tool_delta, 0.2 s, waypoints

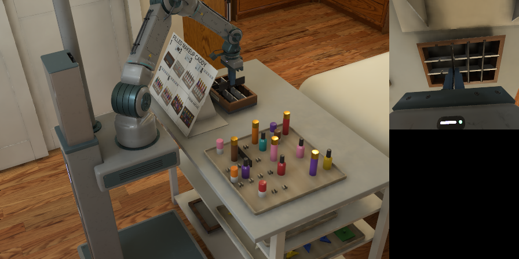R 107 1064 1808, 0 100 0, -47 0 88, 3. Camera 1161, -3 59 81, 100 5 0

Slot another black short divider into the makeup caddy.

R503502515500500500497
